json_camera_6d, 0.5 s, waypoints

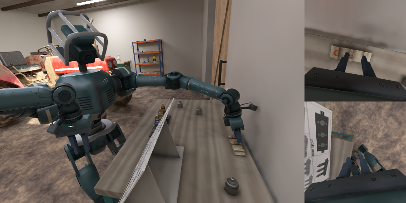R -251 170 528, 9 93 35, -98 15 -13, 25. L 404 169 693, 33 90 27, -27 37 -89, 38. Base. Camera 495, -9 -93 -35
{"right": {"position": [-0.251, 0.170, 0.528], "rotation": [0.173, 0.334, -0.926, -0.981, 0.146, -0.130], "gripper": 0.025}, "left": {"position": [0.404, 0.169, 0.693], "rotation": [0.902, -0.219, -0.371, -0.275, 0.371, -0.887], "gripper": 0.038}, "base": [0.000, 0.000, 0.000]}

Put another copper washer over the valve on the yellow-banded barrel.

{"right": {"position": [-0.251, 0.169, 0.527], "rotation": [0.173, 0.335, -0.926, -0.981, 0.146, -0.130], "gripper": 0.025}, "left": {"position": [0.409, 0.190, 0.713], "rotation": [0.899, -0.228, -0.375, -0.278, 0.363, -0.889], "gripper": 0.038}, "base": [0.000, 0.000, 0.000]}
